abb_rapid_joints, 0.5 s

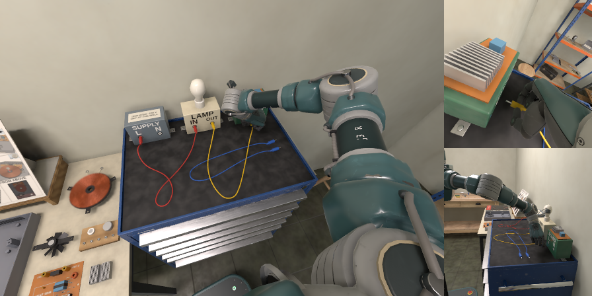R joints 86 47 -116 78 -122 82 -30, 599 -391 989, 24 -5 -97, -22 -98 0, 2, tips 18 34 106, 19 57 108, 6 44 64, -10 42 57, -22 41 52. Torso joints 852. Base. Head -25 52. Camera 124 -36 1567, 56 -26 -79, -42 -91 0
MoveAbsJ [86.5,47.0,-116.0,78.4,-121.7,82.4,-30.0], vmax, fine, tool0;
g_MoveTo 1.7;
Set_thumb [17.8,34.0,106.1];
Set_index [19.0,56.8,107.9];
Set_middle [6.4,44.5,64.4];
Set_ring [-10.2,42.1,57.5];
Set_little [-21.6,41.5,52.0];
Set_torso [852.4];
Set_base [0.0,0.0,0.0];
Set_head [-24.6,51.6];

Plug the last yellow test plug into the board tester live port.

MoveAbsJ [86.9,54.2,-112.7,87.1,-115.6,79.0,-32.4], vmax, fine, tool0;
g_MoveTo 0.0;
Set_thumb [18.2,39.6,103.6];
Set_index [19.7,49.8,104.7];
Set_middle [6.4,44.4,63.4];
Set_ring [-10.3,42.7,56.3];
Set_little [-21.3,41.8,51.5];
